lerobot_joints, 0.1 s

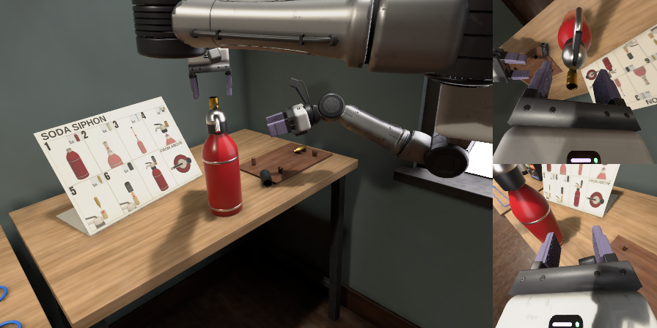R joints 14 9 -17 105 44 -45 -29, 576 -70 197, 72 65 -24, 67 -74 1, 54. L joints 95 26 -94 81 95 -90 10, 603 120 337, 0 0 -100, 70 71 0, 70. Torso joints 381. Base. Camera -56 693 518, 64 -65 -40, -73 -67 -8
{"right_j1.pos": 14.4, "right_j2.pos": 8.8, "right_j3.pos": -16.9, "right_j4.pos": 104.6, "right_j5.pos": 44.3, "right_j6.pos": -44.5, "right_j7.pos": -29.0, "right_grip.pos": 58, "left_j1.pos": 95.4, "left_j2.pos": 25.6, "left_j3.pos": -93.5, "left_j4.pos": 80.6, "left_j5.pos": 95.1, "left_j6.pos": -89.6, "left_j7.pos": 10.4, "left_grip.pos": 74, "t1.pos": 380.5, "forward.pos": 0.0, "left.pos": 0.0, "turn_left.pos": 0.0}

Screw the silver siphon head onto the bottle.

{"right_j1.pos": 14.4, "right_j2.pos": 8.8, "right_j3.pos": -16.9, "right_j4.pos": 104.6, "right_j5.pos": 44.4, "right_j6.pos": -44.5, "right_j7.pos": -29.0, "right_grip.pos": 58, "left_j1.pos": 95.9, "left_j2.pos": 25.6, "left_j3.pos": -94.4, "left_j4.pos": 80.6, "left_j5.pos": 95.6, "left_j6.pos": -89.0, "left_j7.pos": 36.3, "left_grip.pos": 74, "t1.pos": 380.9, "forward.pos": -0.2, "left.pos": 0.0, "turn_left.pos": 0.0}
